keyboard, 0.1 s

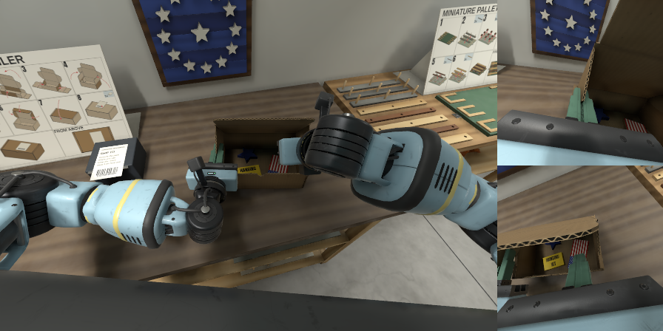R 108 364 318, -5 77 64, 100 0 8, 0. L -79 403 364, 3 9 100, 100 1 -3, 2. Base. Head 4 53. Camera 511, 0 79 61, 100 0 0

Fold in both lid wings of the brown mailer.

R> a3 f1 L> x2
